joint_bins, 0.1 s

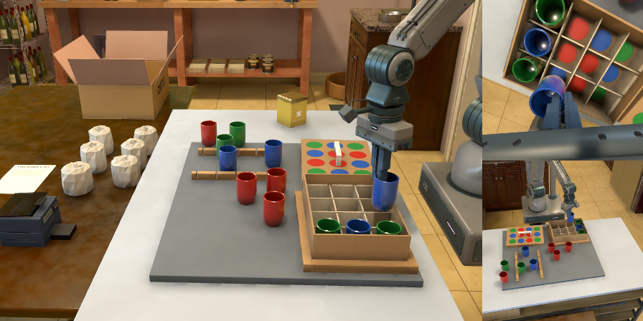R joints -16 5 16 125 2 51 1, 366 196 162, -2 4 -100, 50 -87 -4, 5. Torso joints 572. Base. Camera 612 1116 632, 3 -90 -43, -100 -4 0

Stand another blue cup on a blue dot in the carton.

128 131 128 131 127 122 129 13 128 128 128 128
